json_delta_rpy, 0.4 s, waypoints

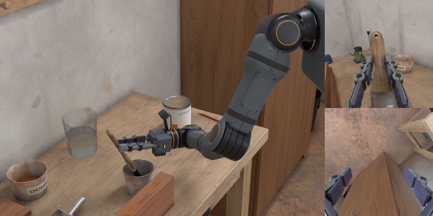R 641 -216 296, 0 0 -100, 0 100 0, 106. L 252 609 184, -17 98 12, 98 18 -8, 24. Camera -1115 767 1062, 86 -18 -48, -21 -98 -2

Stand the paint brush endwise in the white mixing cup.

{"right": {"position": {"x": -0.1, "y": 0.0, "z": 0.0}, "rotation": {"roll": 0.0, "pitch": -0.1, "yaw": 0.0}}, "left": {"position": {"x": 0.2, "y": -1.7, "z": -40.7}, "rotation": {"roll": -5.9, "pitch": -1.3, "yaw": -0.1}, "grip": 0.00}}
